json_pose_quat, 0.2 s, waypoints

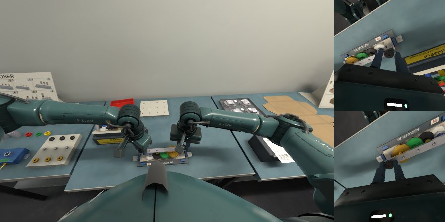R 348 -94 86, 0 0 -100, 22 98 0, 23. L 348 90 87, 0 0 -100, 62 79 0, 32. Base. Camera 111 -6 543, 71 -5 -70, -7 -100 0
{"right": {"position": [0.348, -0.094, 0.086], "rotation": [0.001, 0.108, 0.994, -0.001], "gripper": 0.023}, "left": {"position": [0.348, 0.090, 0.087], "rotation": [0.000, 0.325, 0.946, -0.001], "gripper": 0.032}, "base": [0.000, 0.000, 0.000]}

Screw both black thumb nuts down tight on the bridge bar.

{"right": {"position": [0.348, -0.093, 0.086], "rotation": [0.000, 0.337, 0.941, -0.001], "gripper": 0.000}, "left": {"position": [0.348, 0.090, 0.088], "rotation": [0.001, 0.096, 0.995, -0.001]}}
